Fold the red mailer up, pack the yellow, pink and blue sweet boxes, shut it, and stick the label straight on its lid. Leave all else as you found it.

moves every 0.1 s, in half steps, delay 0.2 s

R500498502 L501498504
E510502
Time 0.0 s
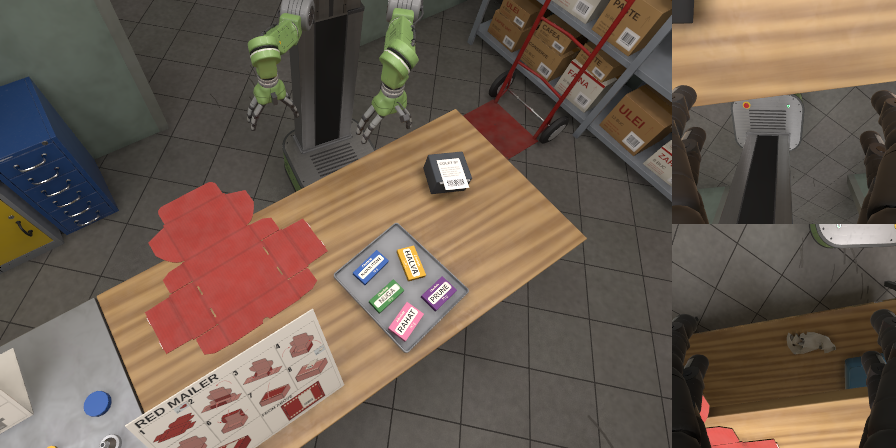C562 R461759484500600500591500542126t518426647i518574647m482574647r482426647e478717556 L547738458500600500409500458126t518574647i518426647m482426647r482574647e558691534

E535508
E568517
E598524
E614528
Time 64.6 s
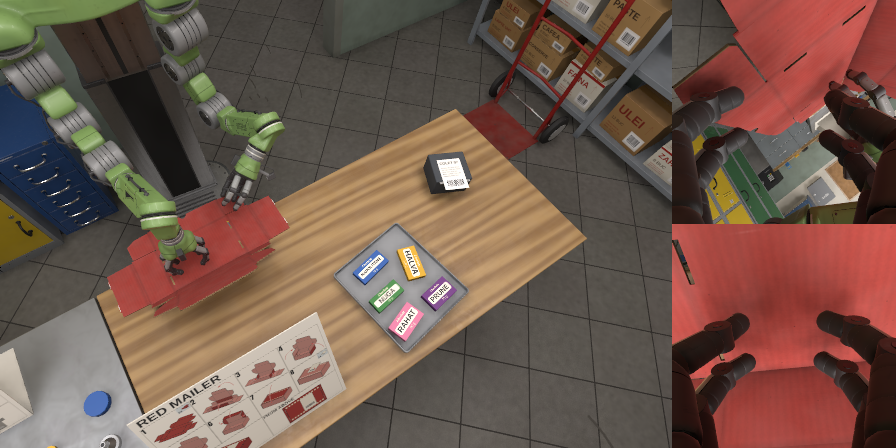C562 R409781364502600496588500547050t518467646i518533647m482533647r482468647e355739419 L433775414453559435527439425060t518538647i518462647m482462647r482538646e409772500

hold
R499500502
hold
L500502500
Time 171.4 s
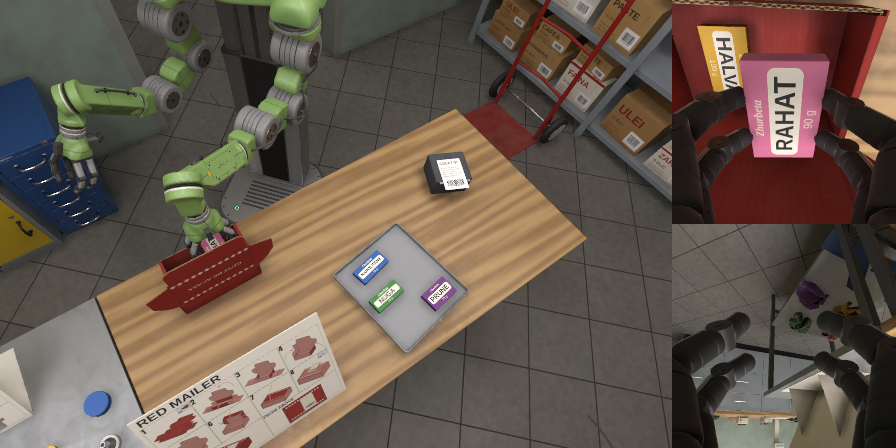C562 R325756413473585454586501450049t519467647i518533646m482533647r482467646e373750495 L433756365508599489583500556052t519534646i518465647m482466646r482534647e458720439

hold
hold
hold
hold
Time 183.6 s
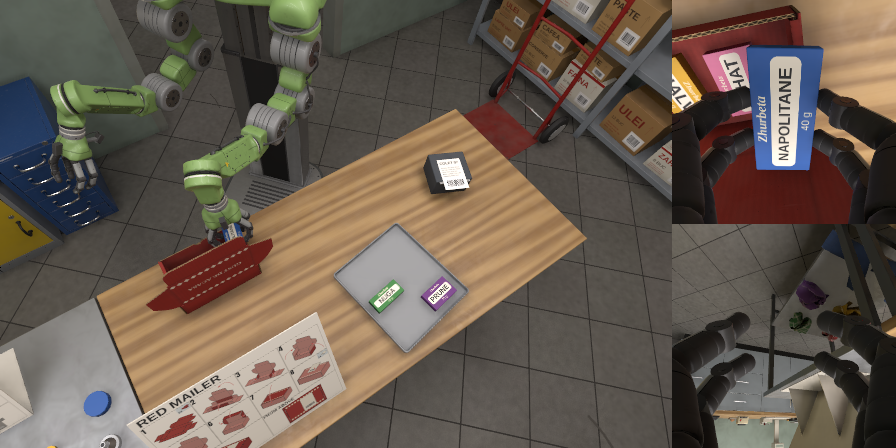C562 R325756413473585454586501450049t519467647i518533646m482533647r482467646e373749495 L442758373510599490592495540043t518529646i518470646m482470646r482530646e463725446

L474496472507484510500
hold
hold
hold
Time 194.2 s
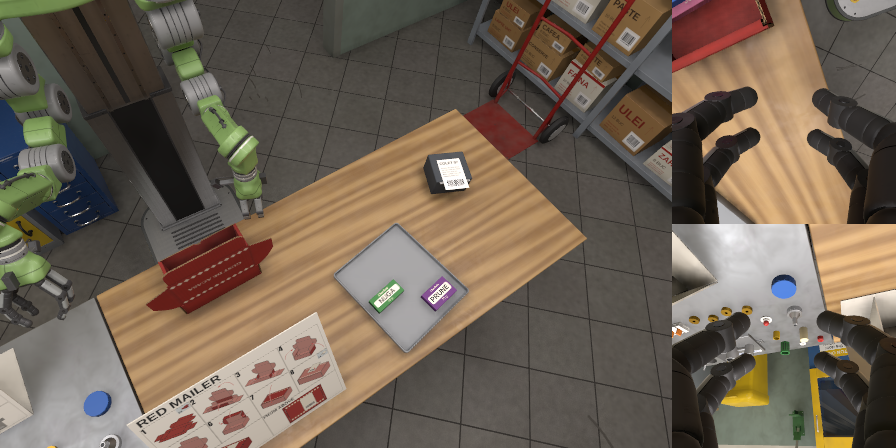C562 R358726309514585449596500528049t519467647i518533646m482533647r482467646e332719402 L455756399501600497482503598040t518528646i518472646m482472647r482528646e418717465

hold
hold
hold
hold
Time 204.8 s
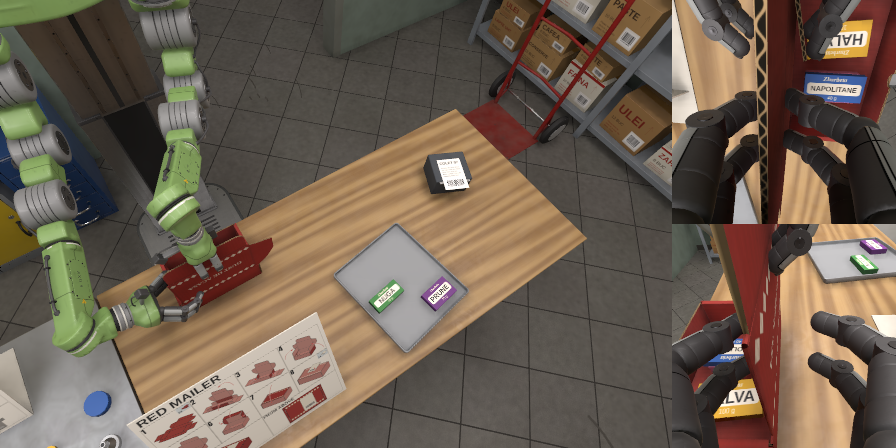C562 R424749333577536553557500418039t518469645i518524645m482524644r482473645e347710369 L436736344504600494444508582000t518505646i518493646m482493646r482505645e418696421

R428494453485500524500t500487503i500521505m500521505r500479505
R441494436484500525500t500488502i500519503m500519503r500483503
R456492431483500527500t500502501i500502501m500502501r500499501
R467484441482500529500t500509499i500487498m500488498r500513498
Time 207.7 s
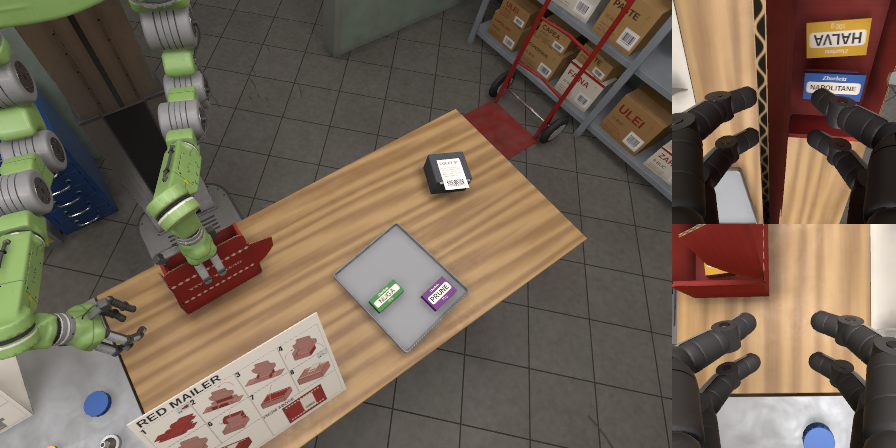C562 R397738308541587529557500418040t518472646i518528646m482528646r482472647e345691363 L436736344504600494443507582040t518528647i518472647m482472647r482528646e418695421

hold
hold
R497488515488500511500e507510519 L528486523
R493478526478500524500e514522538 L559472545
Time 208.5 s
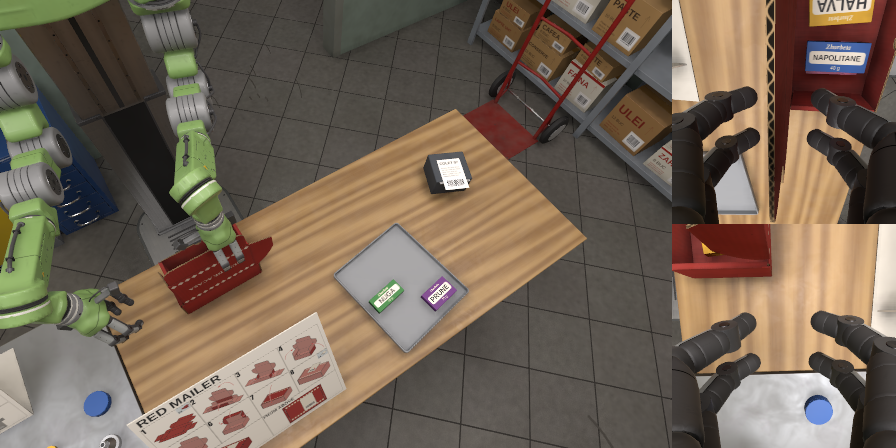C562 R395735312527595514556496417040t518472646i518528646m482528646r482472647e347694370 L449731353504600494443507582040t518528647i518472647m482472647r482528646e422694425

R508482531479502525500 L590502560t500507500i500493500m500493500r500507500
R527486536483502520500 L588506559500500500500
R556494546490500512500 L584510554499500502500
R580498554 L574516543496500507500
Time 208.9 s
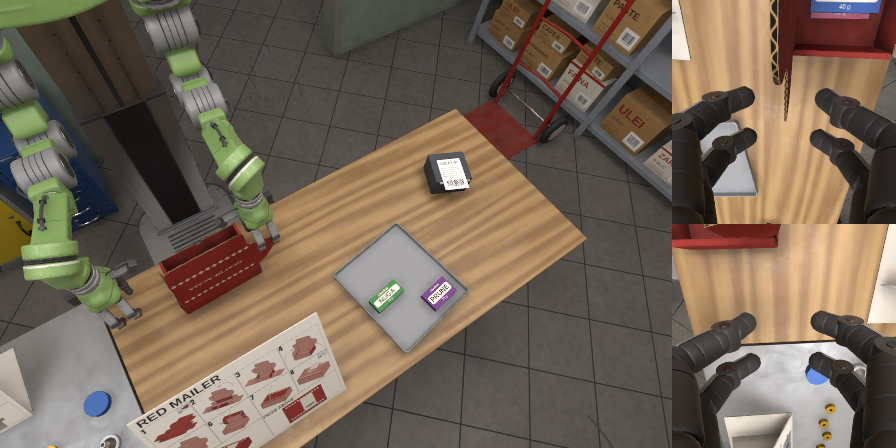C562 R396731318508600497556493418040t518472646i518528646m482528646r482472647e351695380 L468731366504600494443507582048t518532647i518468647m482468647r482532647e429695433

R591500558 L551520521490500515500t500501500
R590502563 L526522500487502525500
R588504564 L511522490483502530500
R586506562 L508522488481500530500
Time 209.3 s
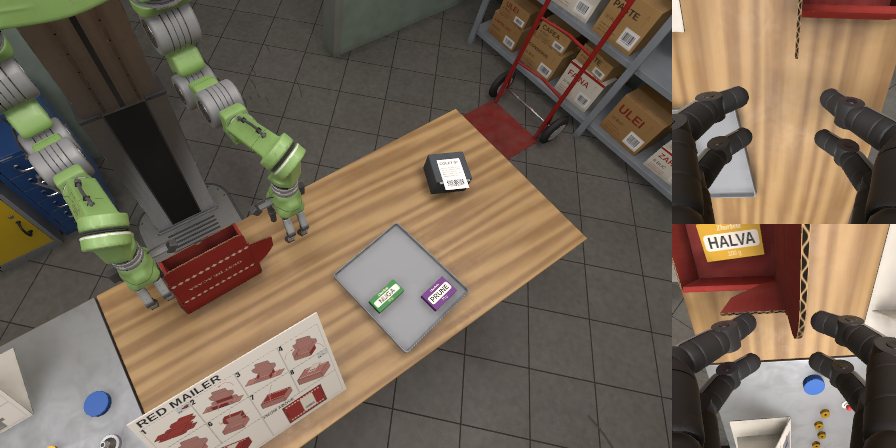C562 R413730329504600494557493418040t518472646i518528646m482528646r482472647e359694385 L482735373495599489443506582053t518535647i518465647m482466647r482534646e438696437

R584516561 L506522487479500532500
R576526559 L507522485479500532500
R547518538 L507524485479502532500
L507524485479502532500
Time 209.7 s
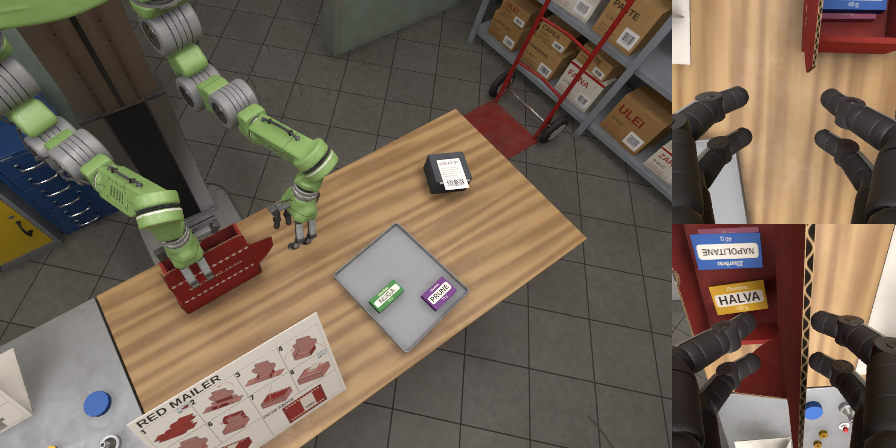C562 R432733342503600494557493418040t518472646i518528646m482528646r482472647e369692389 L484740369471593476442504582053t518535647i518465647m482466647r482534646e446696438

L505524484479500532500
L504524486479500532500
L504524486482500531500
L506522487482500529500
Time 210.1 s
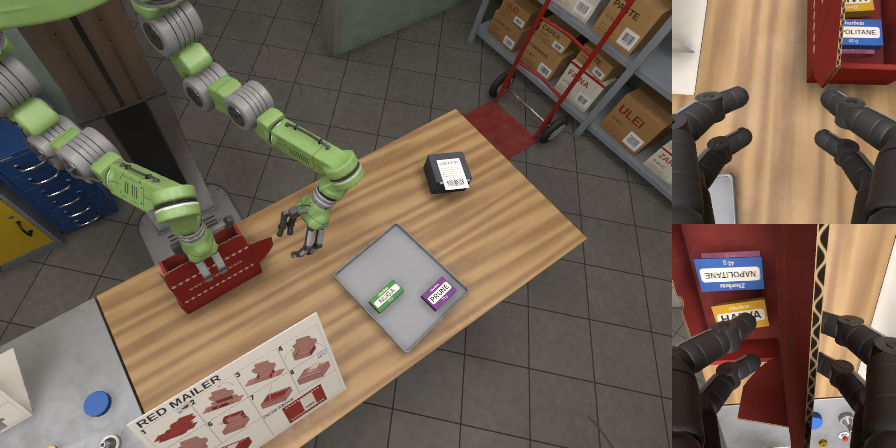C562 R437735345504600494557493418040t518472646i518528646m482528646r482472647e372692391 L485745365450578463442501582054t518535647i518465647m482466647r482534646e455697437

L504512493488500518500
hold
hold
Rt500502500i500498500m500498500r500503500
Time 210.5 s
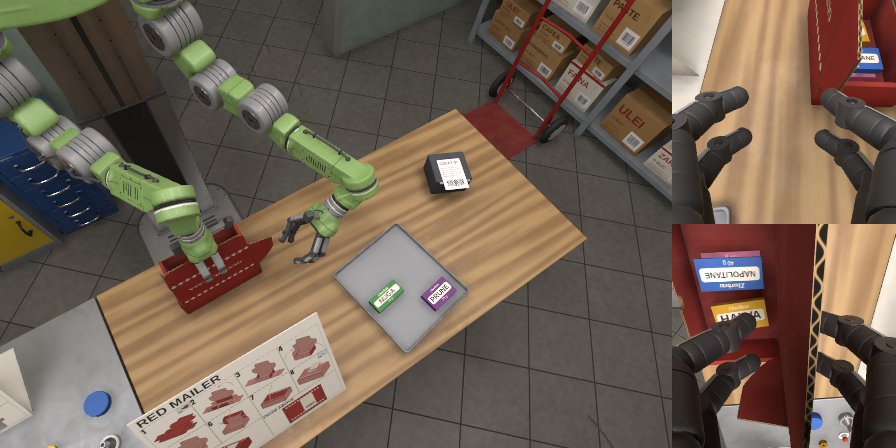C562 R437735345504600494557493418040t518472646i518528646m482528646r482472647e372693391 L487749363437564456443499582054t518535647i518465647m482466647r482534646e464697435

Rt500505500i500496500m500496500r500505500
R497500501i500496500
Rt500505500i500496500m500496500r500505500 L496500502
Rt500505500i500496500m500496500r500505500
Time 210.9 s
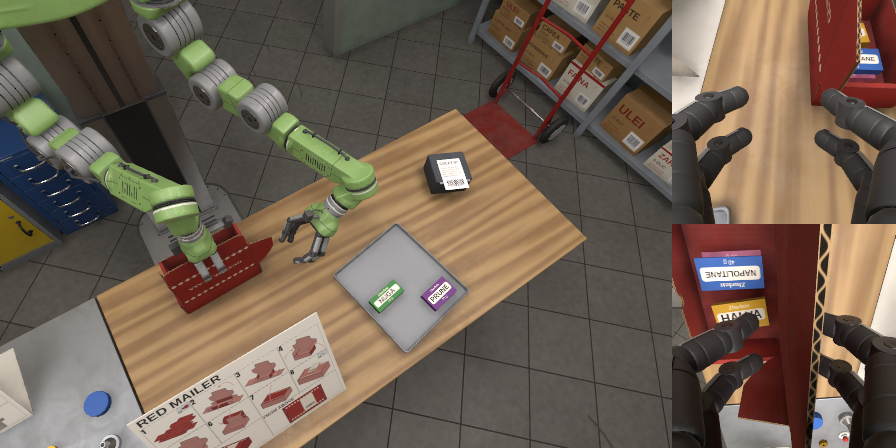C562 R436735345504600494557493418035t518475646i518526646m482526646r482475647e372692391 L486749363437564456443500582054t518535647i518465647m482466647r482534646e463697435

Rt500505500i500496500m500496500r500505500
Rt500505500i500496500m500496500r500505500
Rt500505500i500496500m500496500r500505500
Rt500505500i500496500m500496500r500505500
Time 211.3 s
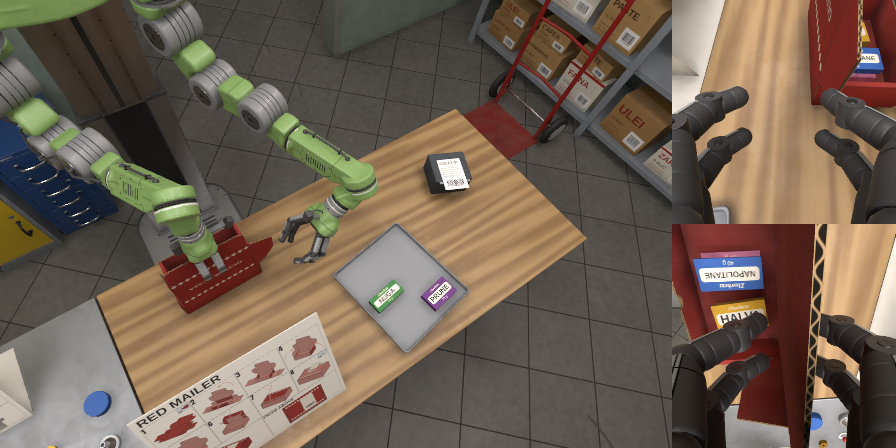C562 R437735345504600494557493418024t518481646i518521646m482521646r482480647e372693391 L486749363437564456443500582054t518535647i518465647m482466647r482534646e463698436

Rt500505500i500496500m500496500r500505500
Rt500505500i500496500m500496500r500505500
Rt500504500i500496500m500496500r500505500
Rt500505500i500496500m500496500r500505500
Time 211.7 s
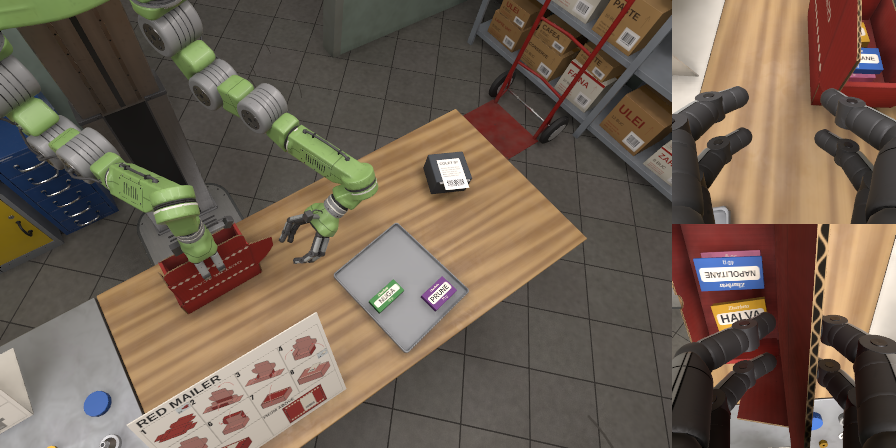C562 R436735345504600494557493418013t518488646i518517646m482517646r482486647e372693391 L486749363437564456443500582054t518535647i518465647m482466647r482534646e463698436

Rt500504500i500496500m500496500r500505500
Rt500505500i500496500m500496500r500505500
Ri500496500m500496500r500505500
Ri500496500m500496500
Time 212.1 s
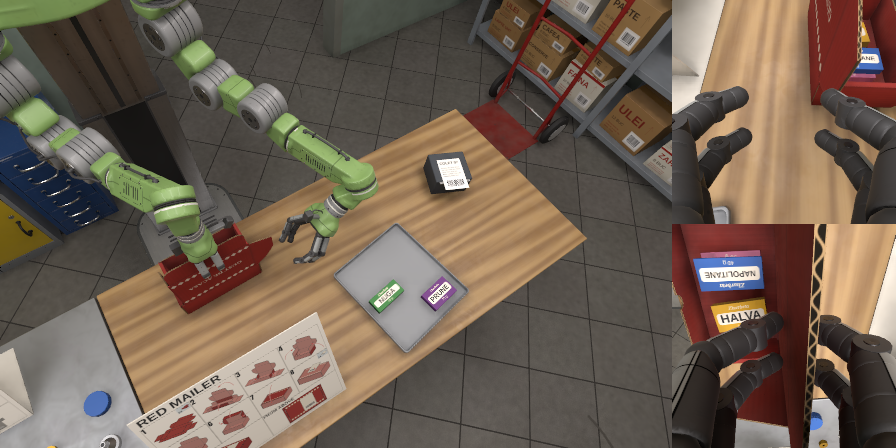C562 R436735345504600494557493418002t518494646i518512646m482512646r482493647e372693391 L486749363437564456443500582054t518535647i518465647m482466647r482534646e463698436

Rt500505498i500493498m500494498r500507497
Rt500515492i500479489m500479489r500521488
Rt500524485i500467479m500467479r500533477
Rt500526483i500464475m500464476r500535474
hold
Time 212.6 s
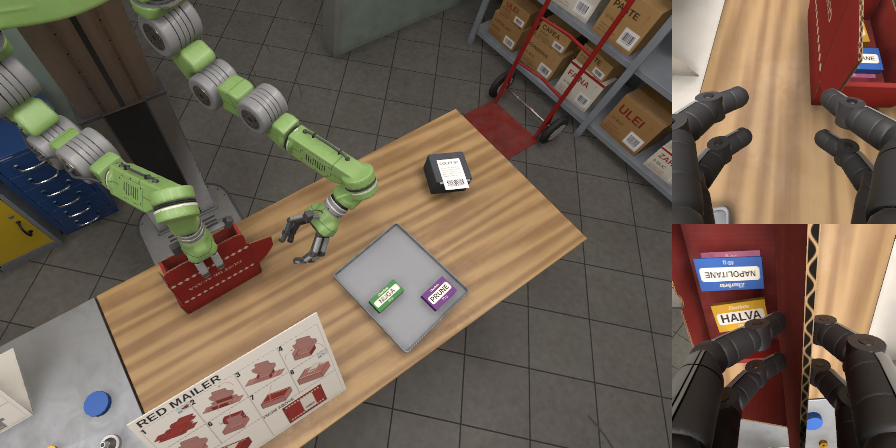C562 R436735345504600494557493418000t518496646i518510646m482510646r482495646e372693391 L486749363437564456443500582054t518535647i518465647m482466647r482534646e463698436

Rt500524484m500465477r500534475
R494496501i500465476 L494498501
R494494498 L493498500
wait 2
L494496501
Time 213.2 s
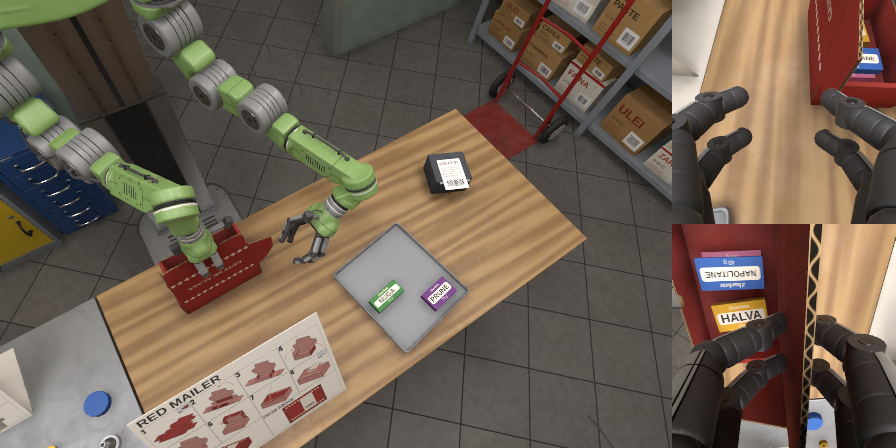C562 R436735345504600494557493418000t518497645i518509646m482509646r482496646e372693391 L486749363437564456443500582054t518535647i518465647m482466647r482534646e463698435

hold
R496500502
R497506501500502500500
R497510501 L487498494
R496510500 L459498471498502499500
Re503512495 L437498464
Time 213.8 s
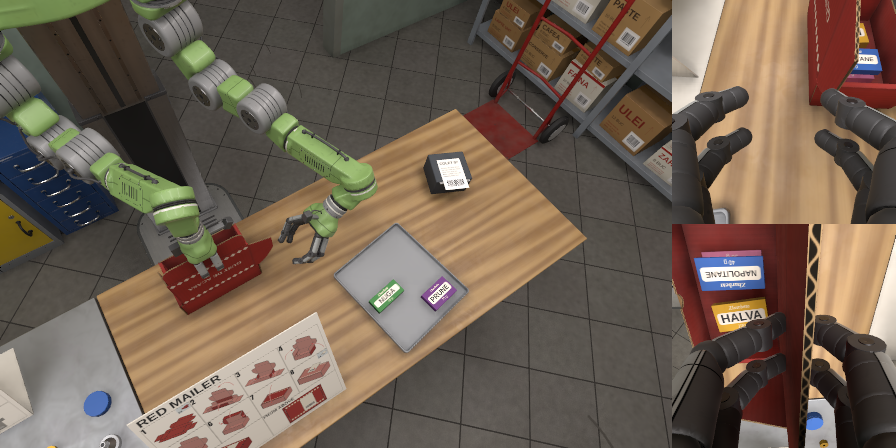C562 R436736345504600494556493417000t518497645i518509646m482509645r482497645e372693391 L485749362437564456443500582054t518535647i518465647m482466647r482534646e462698435

L435500494499502502500
L439500528498502506500
L436502537494502510500
R496508502r500533476 L429504528489500517500
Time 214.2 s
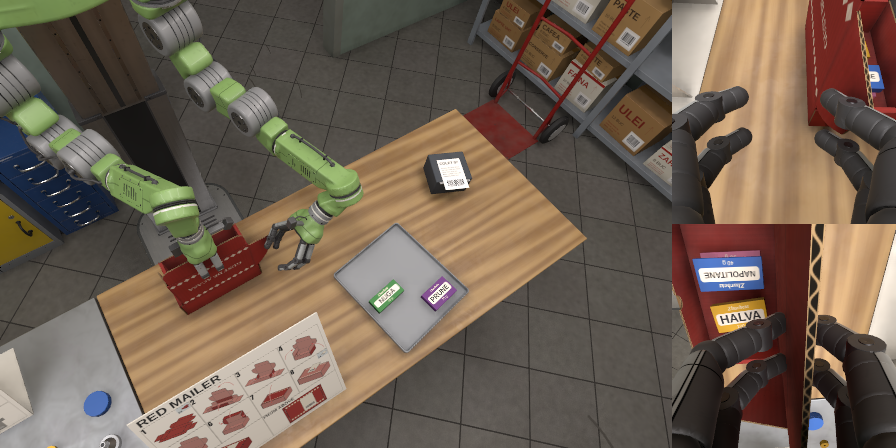C562 R436736345504600494556493418000t518497645i518509646m482509645r482497645e372694391 L475749358437564456444500583053t518534647i518465647m482466647r482534646e456701435

L425510506486500522500t500505501
L428514480485500524500t500507501
L438518455484502525500t500506501
L454518449485500524500t501500500i500502500m500501500r500499500
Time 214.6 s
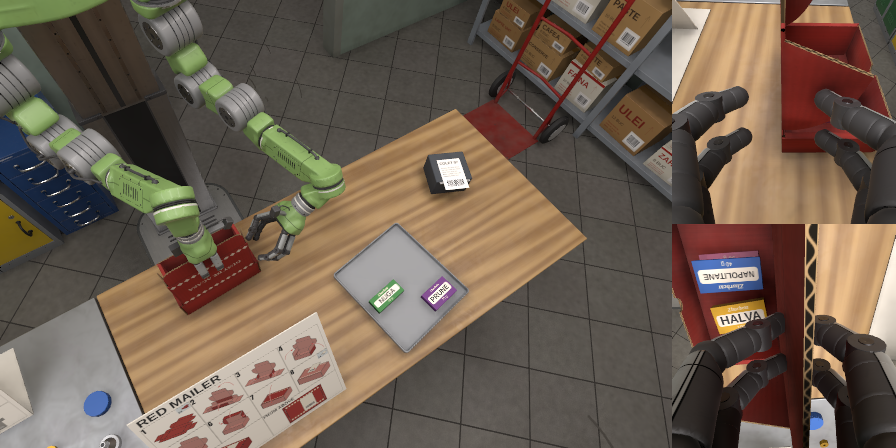C562 R436736345504600494556493418000t518496645i518509645m482509646r482497645e372694391 L461749364430553452444500583050t518531646i518465647m482466647r482534646e446707443

L471512467489500517500t500492499i500509499m500509499r500491499
L483506486492500509500t500491499
Rm500465476r500532477 Lt500499500i500499500m500499500r500501500
hold
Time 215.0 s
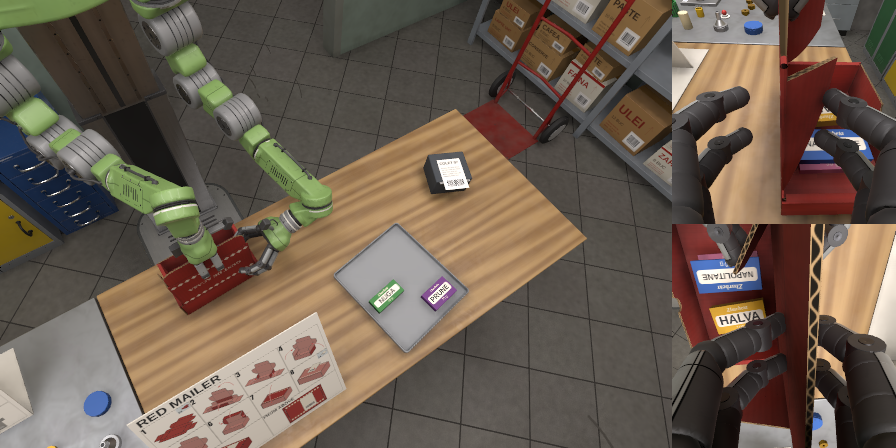C562 R436736344504600494557493418000t518496645i518509645m482509645r482497645e372694390 L451753355422536448444500583051t519535646i518468647m482467646r482533646e445711439

Lm500495501r500505501
Li500505500m500504500r500496500
Li500505500m500505500r500495500
Li500505500m500505500r500495500
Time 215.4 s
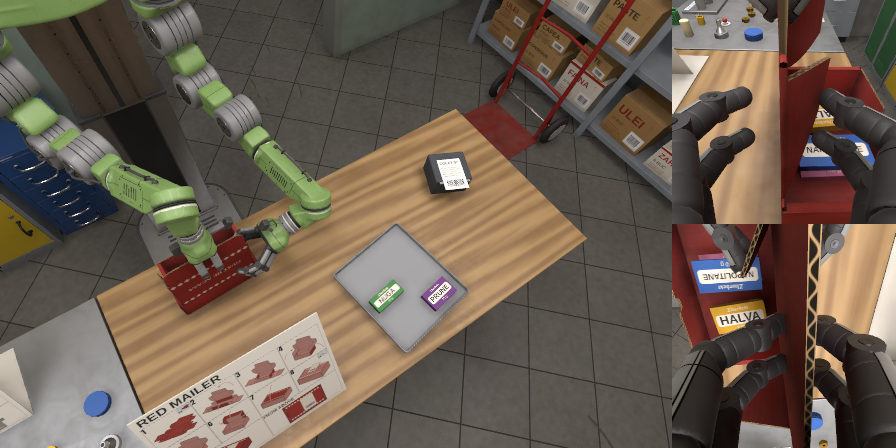C562 R436736345504600494557493418000t518496645i518509645m482509645r482497645e372694391 L450753355422534448444500583050t519534646i518468647m482468646r482532646e445712439

Li500505500m500505500r500495500
Li500505500m500505500r500500501
Li500505500m500505500r500501500
Li500505500m500505500
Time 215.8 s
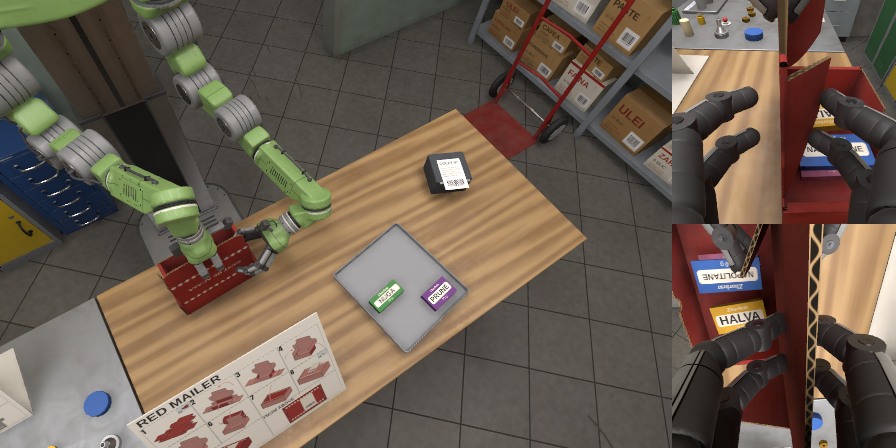C562 R436736345504600494557493418000t518496645i518509645m482509645r482497645e372694390 L450753355422534448444500583044t519534646i518473647m482473646r482528647e445712439

Li500505500m500505500
Li500505500m500505500
Li500505500m500505500
Li500505500m500505500
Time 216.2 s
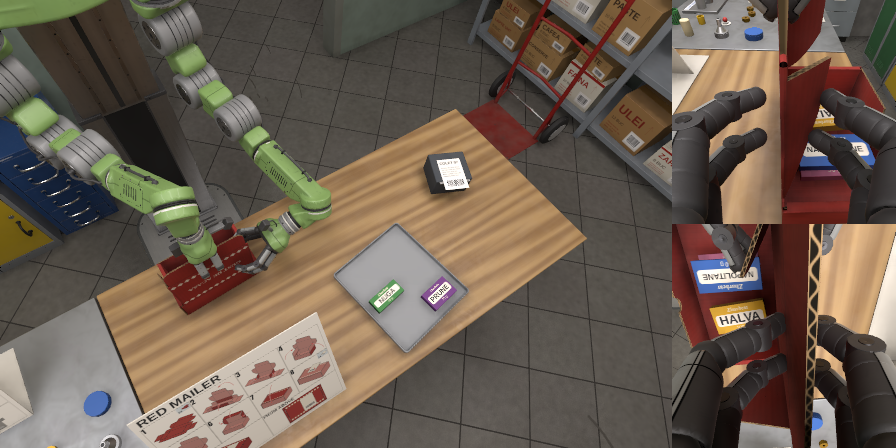C562 R436736345504600494557493418000t518496645i518509645m482509645r482497645e372694390 L450753355422534448444500583039t519534646i518479647m482479646r482529647e445712439

Rr500532478 Li500505500m500505500
Li500505500m500505500
Li500505500m500505500
Li500505500m500505500
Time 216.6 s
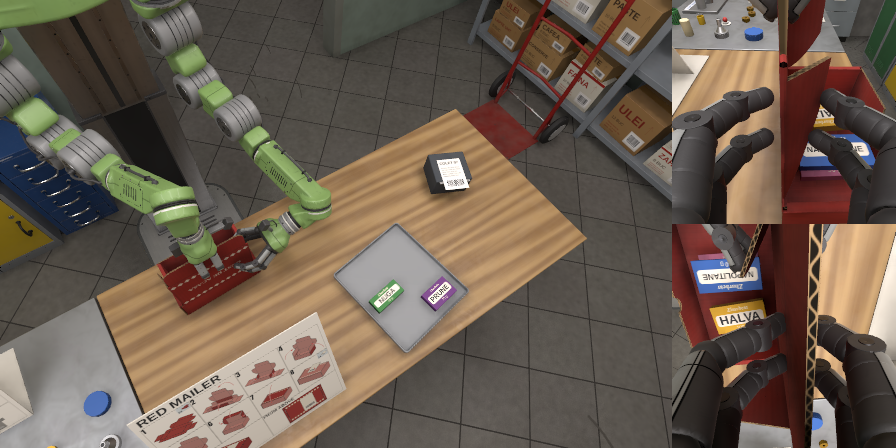C562 R436736345504600494557493418000t518496645i518509645m482509645r482497645e372694390 L450753355422534448444500583033t519534646i518485647m482485647r482529647e445712439

Li500505500m500505500
Li500505500m500505500
Li500500499m500505500
Lt500492498i500511494m500510495r500489497
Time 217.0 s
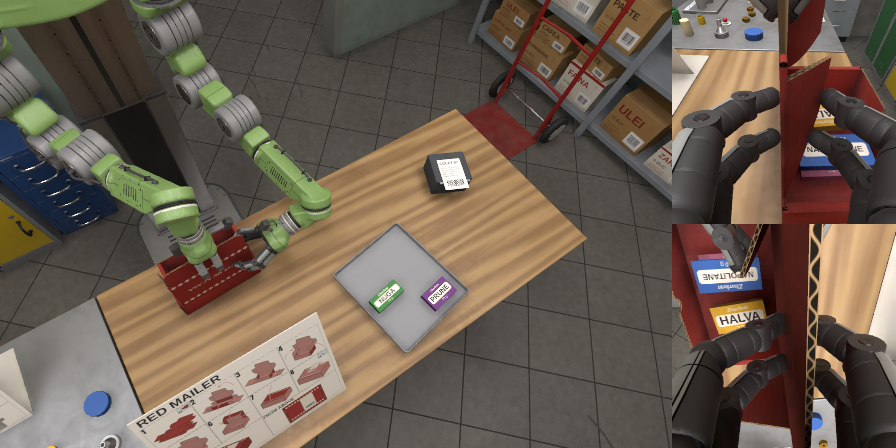C562 R436736345504600494557493418000t518496645i518509645m482509645r482497645e372694390 L450753355422534448444500583028t519534646i518490647m482490647r482529647e445712439

Lt500480495i500525486m500524486r500473491
Lt500471490i500536476m500535475r500462483
Li500535476m500533476r500467484
L497498505500500500500t500488495i500531478m500528479
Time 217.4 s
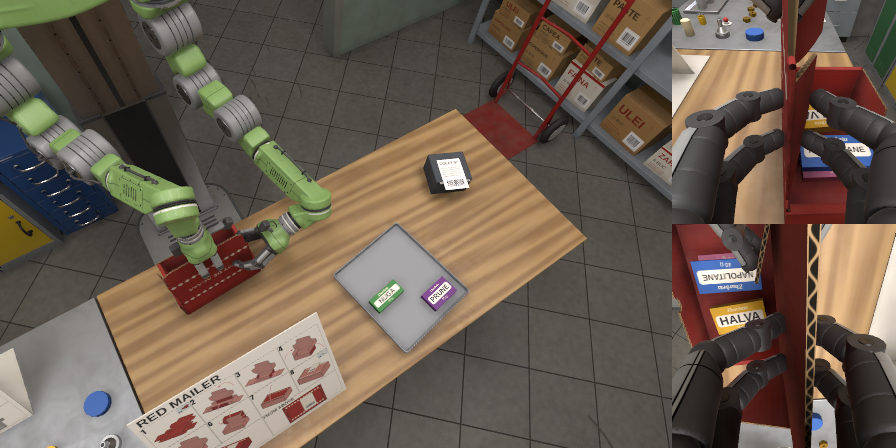C562 R436736345504600494557493418000t518496646i518508645m482509645r482497645e372694391 L450753354422534447444500583008t519521643i518496644m482498644r482518644e445712439

Ri500467478r500531479
hold
hold
R493500503500498500500 L495502508498498499500i500530479
R491494506500492500500 L492504512498496499500e487516516
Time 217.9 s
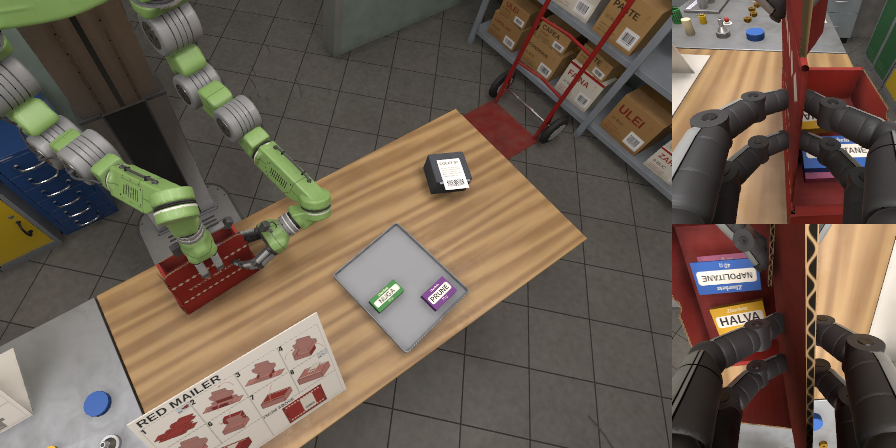C562 R436736345504600494557493418000t518496646i518508645m482509645r482497645e372694391 L450753354422534447444499583003t519517642i518498644m482500643r482517643e445712439

R491494506 L490508515501494498500r500472486e484524518
Rt500520489i500473484m500472483r500525485 L490512515501494498500i500529479
R496494500t500507497i500490496m500490496r500509496
Rt500499500i500501500m500501500r500499500
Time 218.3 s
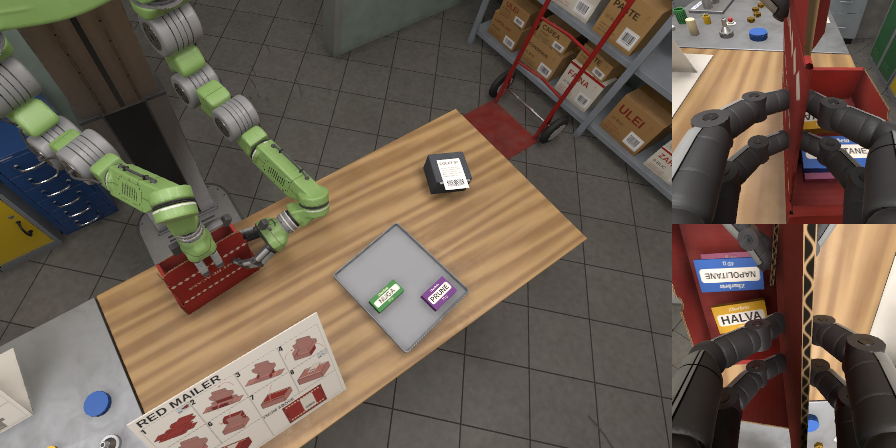C562 R436735346504600495560493420000t518496646i518508645m482509645r482496645e371694391 L450753355424534444441500581003t519518643i518499643m482499643r482517643e443715442

Ri500501500m500501500 L496512507
R498496496t500499499i500502499m500502499r500499499
Rt500500499i500503500m500502500r500500499
Rt500495499i500506500m500506500r500495499
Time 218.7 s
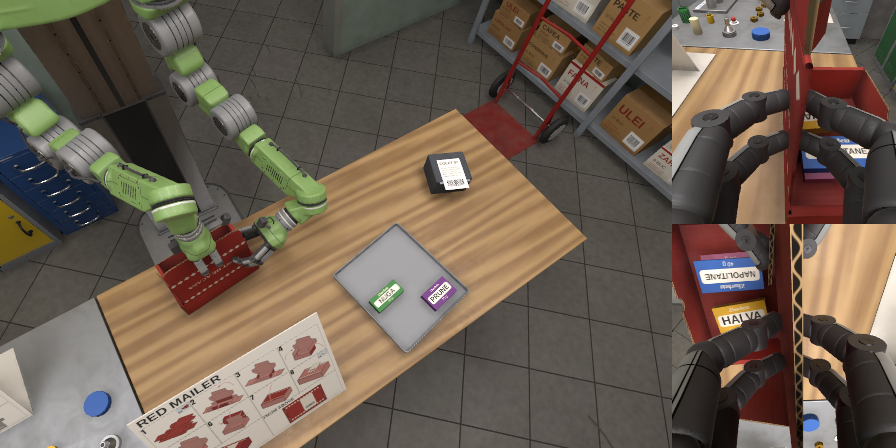C562 R435735346504600495560493420001t518492647i518509646m482510646r482493647e371694391 L449753355425534443440501580003t519518643i518499643m482499643r482517643e442716443

Rt500488499i500512501m500512501r500486499
Rt500480499i500517501m500516501r500479499
Rt500484500i500514501m500514501r500482500 Li500527480
Rt500492501i500508501m500507501r500491501
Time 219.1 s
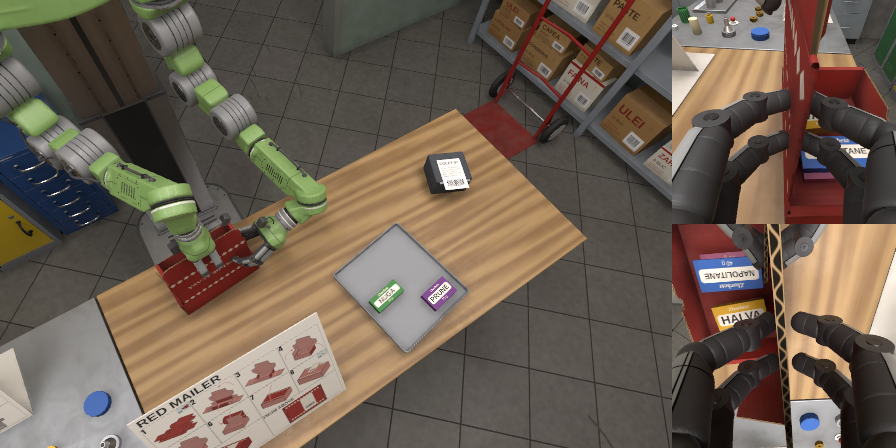C562 R435735346504600494560493420013t518486646i518515646m482516646r482487646e371694391 L449753356425534443440501580003t519519643i518500643m482499643r482517643e442716443

Rt500499501i500502500m500502500
R495498497
R467486477t500501500
R437474454 Lt500485494i500526481
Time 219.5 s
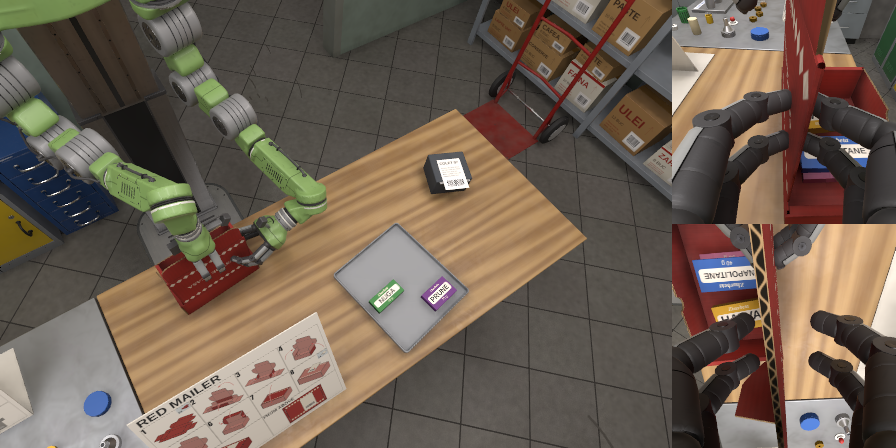C562 R435735346504600494560493420041t518471647i518528647m482528647r482471646e371694391 L449753356425534443440501580003t519519643i518500643m482500643r482517643e442716443

R423476443
R419484441
R421492442
R426492441t500502500i500498500m500498500r500502500
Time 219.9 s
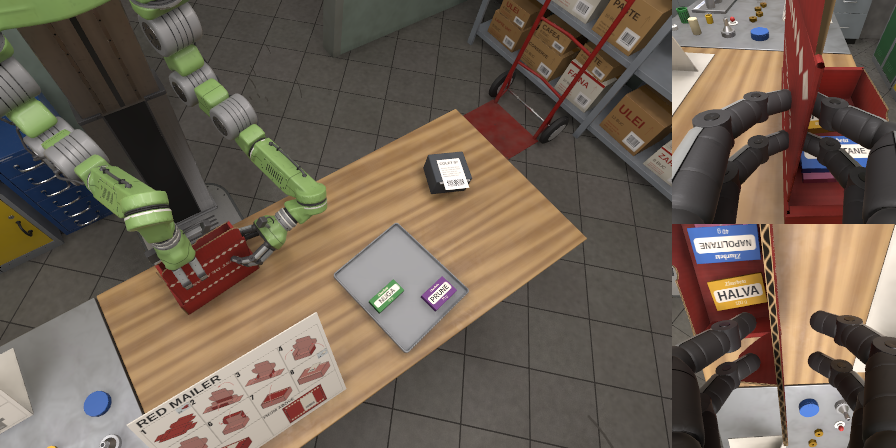C562 R424731338505600494560493420040t518472647i518528647m482528647r482472647e365692388 L449753356425534443440501580003t519519643i518500643m482499643r482517643e442716443

R449484439496500500500t500505499i500494499m500493499r500506499
R479474441493500496500t500502500i500499500m500498500r500502500
R513462447492500495500
R541456455488500492500m500502500
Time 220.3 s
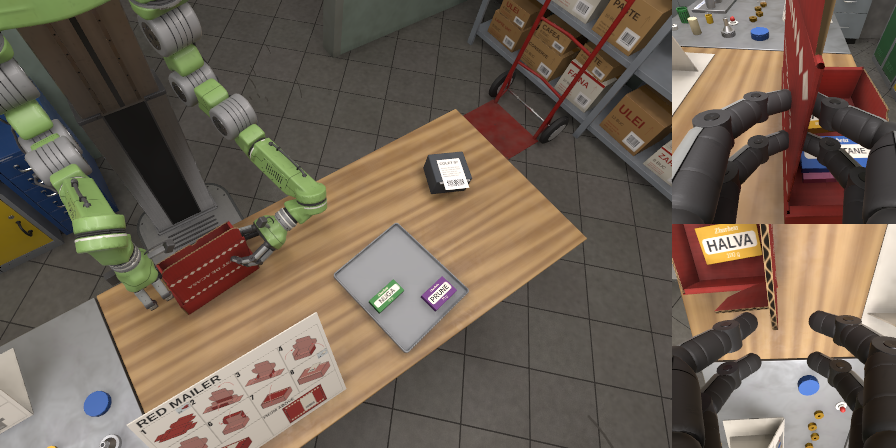C562 R410728324505600493560492420036t518474646i518526646m482526647r482473646e359692383 L449753356425534443440501580003t519519643i518500643m482499643r482517643e442716443

R563466488490500494500
R575480524m500501500
R578490548497500498500
R581496559
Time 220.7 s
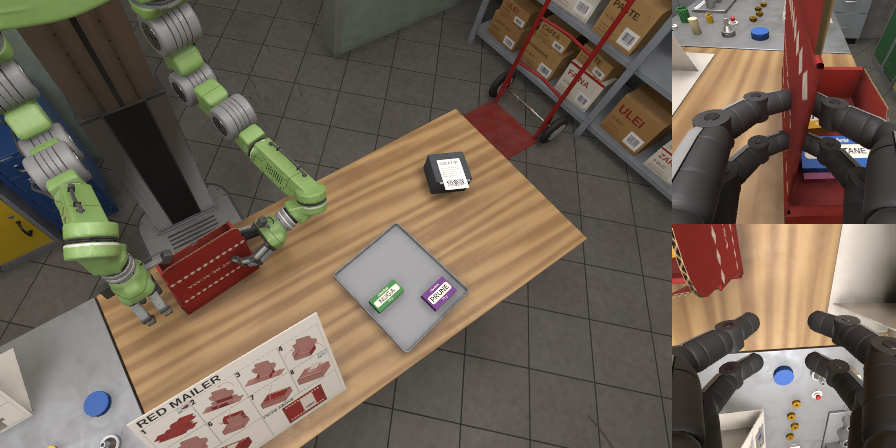C562 R417721316510599488559484421035t518474647i518526646m482525646r482474646e363687378 L449753356425534443440501580003t519519643i518500643m482500643r482517643e442716443

R580500564
R580500561
R580500561
R571500560
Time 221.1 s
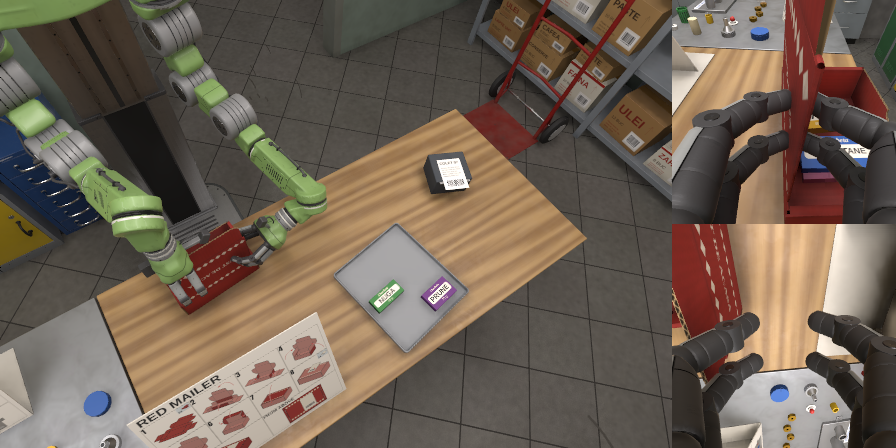C562 R434719327510599486559483421035t518474647i518526646m482526646r482474646e372684383 L449753356425534443440501580003t519519643i518500643m482499643r482517643e441716443

R532496554502500501500
R490494546
R468494542503500502500
R465496539 Li500525483
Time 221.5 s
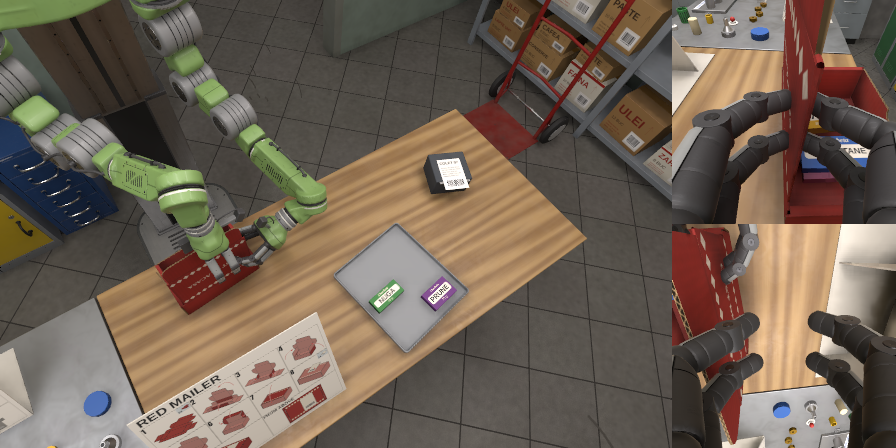C562 R448719340509599486559484421036t518474647i518526646m482526646r482474646e380681388 L449753356425534443440501580003t519519643i518500643m482500643r482517643e441716443

R466506538503500502500
R470520535r500496501 Lt500483493i500522484
R476532530r500494501
R481544526r500493502 Lt500481492i500520486m500527480
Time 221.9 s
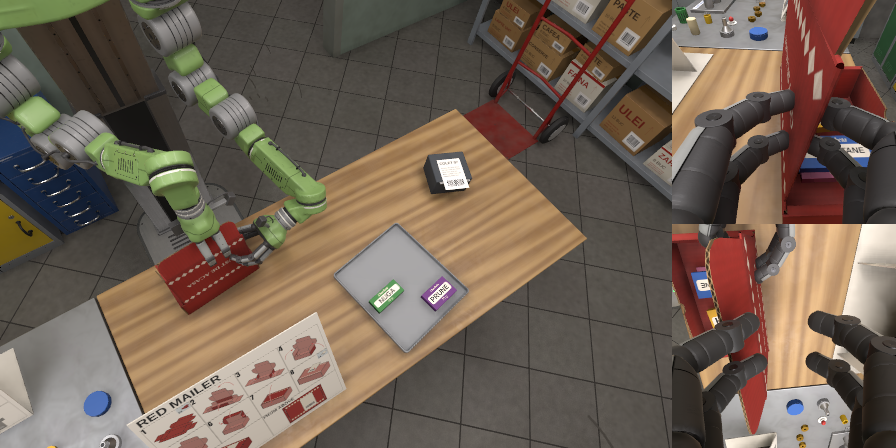C562 R441718349509599488559485421036t518474647i518526646m482526646r482478646e373682394 L449753356425534444440501580003t519521643i518502642m482499643r482517643e441716444

R489554514503500502500r500493502
R497558505505500503500
R500560500507500504500r500495501
R500558500507500504500t500498500
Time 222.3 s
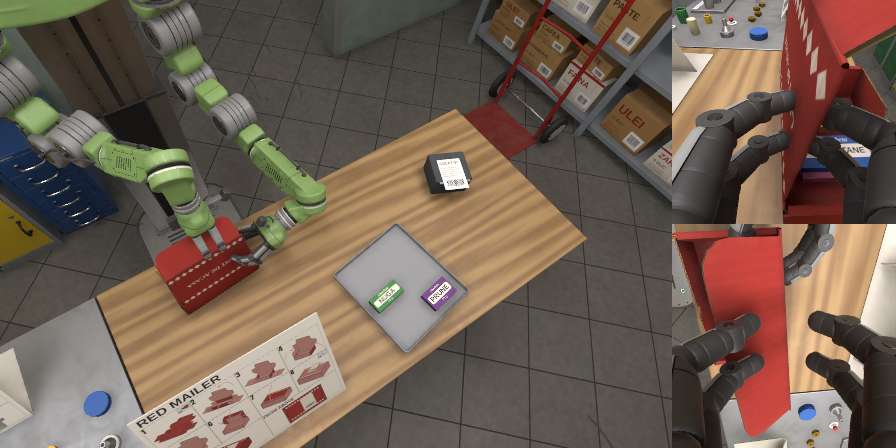C562 R437726354508599489560486421034t518476646i518526646m482526646r482475646e369688397 L449753356425534444440501580003t518521643i518502643m482499643r482517643e442716443

R498540499 L499502502
L499496502t500486495i500516490m500522486r500479491
Lt500495499i500506497m500508496r500492498
Rr500498501 L498496503t500501500i500500499m500499500r500501500
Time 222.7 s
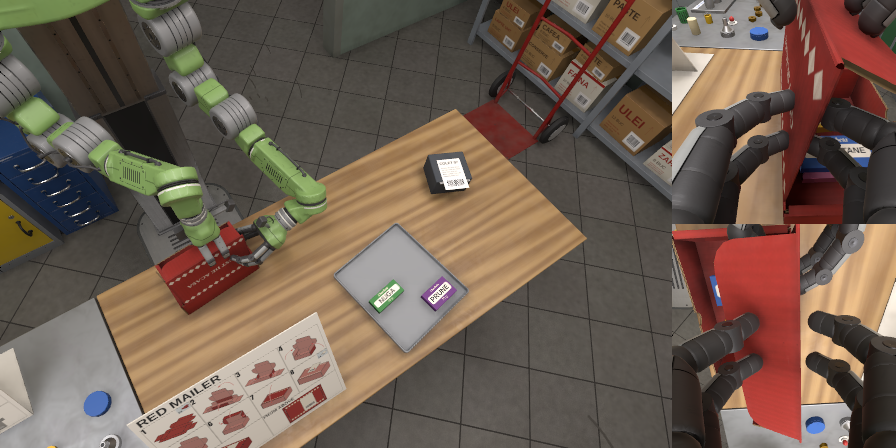C562 R437735354505600493560492420036t518474646i518526646m482526646r482473646e369691397 L449753356425534444440501580003t518521643i518502643m482499643r482517643e441716443

Ri500499500m500499500r500500501 Lt500501500i500499500
Rt500504499i500493498m500493498r500507498 Lt500502499i500499499m500499499r500501499
Rt500508499i500488497m500488497r500513497 Lt500502500i500499500m500499500r500502500
Rt500509498i500486496m500487496r500515496 Lt500507501i500493500m500493500r500506501
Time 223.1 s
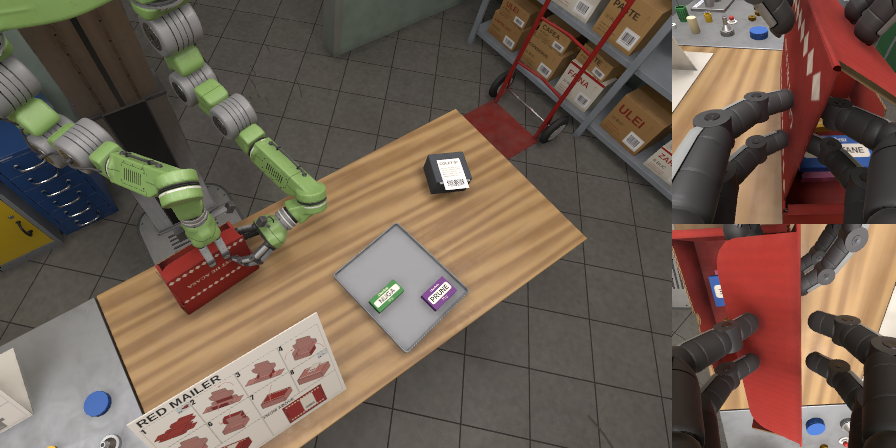C562 R437736354505600493560492420036t518474646i518526646m482526646r482471647e369692397 L449753356425534444440500580007t518523643i518499644m482497644r482519644e441715444

Rt500505499i500493498m500492498r500510498 Lt500516503i500477502m500477501r500515502
Ri500497499m500495499r500505499 Lt500521503i500470503m500471502r500521502
Rt500499500i500500501m500499500r500501500 Lt500519501i500474502
Rt500498501i500501501m500500501r500500501 Lt500513500i500485501m500487501r500506501
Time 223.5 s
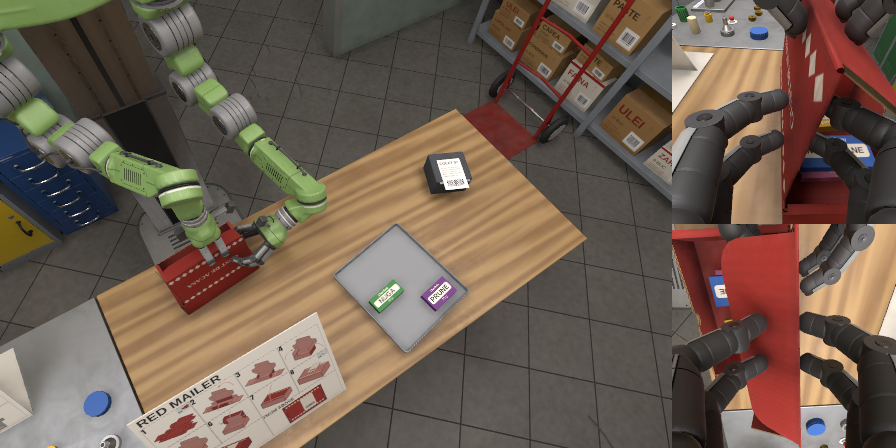C562 R437736354505600493560492420021t518480645i518518645m482519645r482479645e369692397 L449753356425534444440500580024t518531645i518492644m482489644r482525645e441715444

Rt500497501i500502501m500501501r500499501 Lr500497500
Ri500502500m500501500r500498501 Lt501502500r500495500
Rm500501500 Lt500492500i500510498m500510498r500491499
Rt500498500i500504500m500503500 Lt500490500
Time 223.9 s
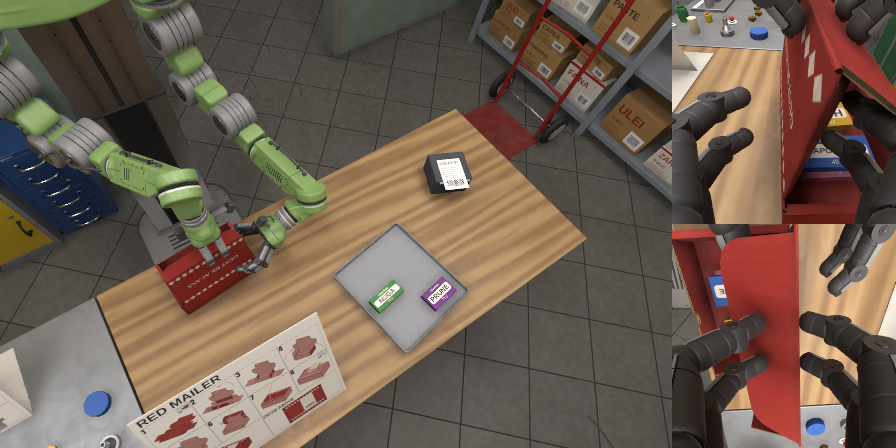C562 R437736354505600493560491420025t518478646i518520646m482520646r482478645e369692397 L449753356425534444440500580070t518552646i518466646m482466646r482539646e441715444

Rr500498501 Lt500491500i500509499m500509499
Rm500502500 Lt500492500i500507499m500506499r500492499
Rt500498501i500503501m500503501r500496502 Lt500493500i500506500m500506500r500492499
Rt500498501r500495502 L504498505t500493500i500506500m500506500r500492499
